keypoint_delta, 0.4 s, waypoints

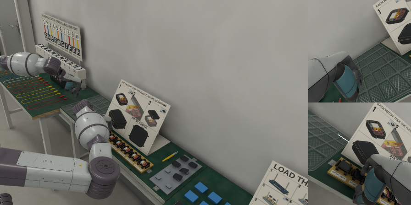R -234 850 1108, 3 100 0, 72 -2 69, 21, tips 24 28 133, 26 86 132, 8 54 93. L -467 750 1379, 0 100 0, -71 0 -71, 0, tips 30 -54 100, 26 -60 154, 8 -54 93. Base. Camera 868, 4 49 87, 100 -8 0

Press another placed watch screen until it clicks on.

R502498503493499490499501497t500500500i498505509m500500500 L501501501500500500500500500t500500500i501500500m500500500 B500500500
